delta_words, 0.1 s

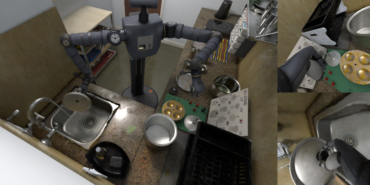R -468 908 591, 10 -21 -97, -55 80 -23, 30, tips 15 27 124, 24 70 126, 6 74 125, -10 43 56, -22 42 51. L 382 784 546, 0 100 -1, -34 0 94, 0, tips 21 -44 80, 17 -47 124, 6 -44 75, -10 -40 66, -22 -39 60. Base. Camera 1028, 1 81 59, 100 -1 0

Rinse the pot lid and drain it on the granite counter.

R right 15 away 6 tipnear 2 ccw 8 tipright 4 close 15t503528490i498484496m500486496r500500500l500500500 L right 0t500500500i500499501m500500499r500500500l500500500 B500500500
